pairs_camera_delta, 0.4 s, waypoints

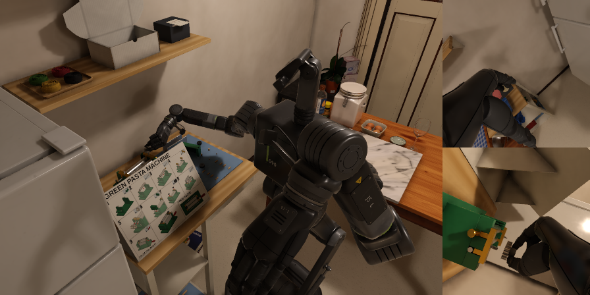R -348 0 1520, -86 51 2, 33 57 -76, 4, tips 15 34 124, 16 60 125, 7 45 63, -10 42 56, -22 42 51. L 65 191 519, 2 80 61, 77 -40 50, 96, tips 15 12 123, 21 -106 124, 4 -106 125, -13 -107 122, -28 -104 102. Base. Camera 1090, -2 -79 -61

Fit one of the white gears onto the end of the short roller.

R: position x=-11 y=+16 z=-37 rotation rx=-3.8 ry=-0.2 rz=-16.7 grip=-4 thumb thumb_x=+1 thumb_y=+9 thumb_z=-3 index index_x=+1 index_y=-9 index_z=-3 middle middle_x=+0 middle_y=+0 middle_z=+0 ring ring_x=+0 ring_y=+1 ring_z=-1 little little_x=+1 little_y=-1 little_z=+0 | L: position x=-1 y=+0 z=+0 rotation rx=+0.2 ry=-0.1 rz=+0.1 | base forward=+0 left=+0 turn_left=+0.0
